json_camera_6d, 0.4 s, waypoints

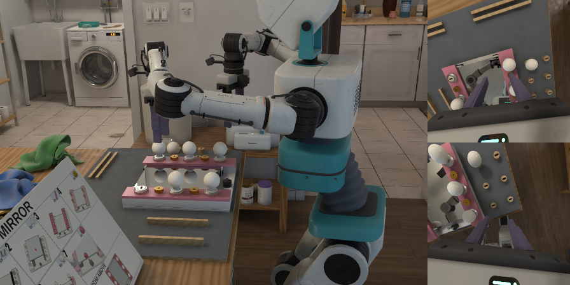R 65 -72 1615, 1 94 35, 57 -29 77, 57. L -163 -23 1506, 2 94 35, 23 -34 91, 62. Base. Camera 651, -2 -94 -35
{"right": {"position": [0.065, -0.072, 1.615], "rotation": [-0.824, -0.189, 0.534, 0.567, -0.291, 0.771], "gripper": 0.057}, "left": {"position": [-0.163, -0.023, 1.506], "rotation": [-0.973, -0.057, 0.223, 0.229, -0.342, 0.911], "gripper": 0.062}, "base": [0.000, 0.000, 0.000]}

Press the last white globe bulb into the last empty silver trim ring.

{"right": {"position": [0.131, -0.088, 1.649], "rotation": [-0.823, -0.182, 0.537, 0.567, -0.299, 0.768], "gripper": 0.057}, "left": {"position": [-0.146, -0.051, 1.600], "rotation": [-0.973, -0.062, 0.221, 0.229, -0.347, 0.910], "gripper": 0.062}, "base": [0.000, 0.000, 0.000]}
